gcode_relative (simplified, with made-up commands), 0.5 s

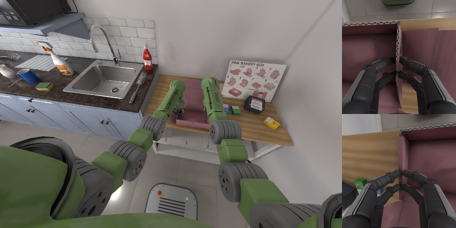R 661 -187 886, 1 -29 -96, -2 96 -29, 4, tips 19 -5 146, 18 15 146, -18 12 146, -18 -4 147. L 643 50 843, 0 -7 -100, 5 100 -7, 0, tips 18 5 145, 18 -8 142, -18 -9 144, -18 4 142. Base. Camera 107 12 1539, 60 10 -80, 17 -99 0

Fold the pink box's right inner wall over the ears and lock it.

T1 G91 G1 X-0.8 Y2.6 Z-10.4 A1.6 B0.3 C0.0 S0.0
T1 M100 (thumb) 0.0 4.7 -1.8
T1 M100 (index) 0.0 -8.1 -2.8
T1 M100 (middle) 0.0 -6.1 -3.1
T1 M100 (ring) 0.0 7.8 -4.1
T2 G91 G1 X-0.5 Y0.3 Z0.3
